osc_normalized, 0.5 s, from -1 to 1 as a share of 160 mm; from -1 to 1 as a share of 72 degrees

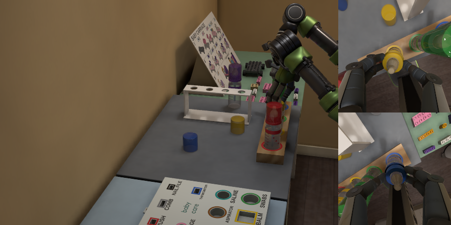R 389 -235 145, -2 -1 -100, -44 -90 1, 35, tips 0 -24 143, 12 28 146, -12 28 146. L 380 -41 146, 21 -6 -97, -49 -87 -5, 35, tips 0 23 143, 12 -28 147, -12 -28 146. Base. Camera 285 1402 831, 28 -85 -45, -96 -29 -5

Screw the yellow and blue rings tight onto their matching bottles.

[0.000, 0.000, -0.029, 0.001, 0.009, -0.422, 0.68, 0.000, 0.000, 0.000, 0.000, 0.000, 0.000, 0.000, 0.000, 0.000, -0.006, 0.005, 0.003, 0.000, 0.000, 0.000, 0.69, 0.000, 0.000, 0.000, 0.000, 0.000, 0.000, 0.000, 0.000, 0.000, 0.000, 0.000, 0.000]
